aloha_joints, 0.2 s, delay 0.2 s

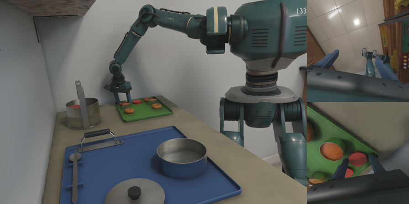R joints 52 122 -126 77 130 -43 -57, -103 -688 19, -21 4 -98, -21 -98 0, 62. L joints 98 78 -83 113 -83 102 -144, 380 373 241, 0 0 -100, 0 -100 0, 110. Torso joints 394. Base. Camera 1015 -265 388, -93 -21 -30, -20 98 -7
[1.705, 1.366, -1.453, 1.975, -1.445, 1.788, -2.516, 1.00, 0.901, 2.121, -2.204, 1.349, 2.277, -0.742, -0.997, 0.56, 0.394, 0.000, 0.000, 0.000]

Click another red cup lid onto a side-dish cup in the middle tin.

[1.705, 1.366, -1.453, 1.975, -1.445, 1.788, -2.516, 1.00, 0.901, 2.121, -2.204, 1.349, 2.277, -0.742, -0.997, 0.35, 0.394, 0.000, 0.000, 0.000]
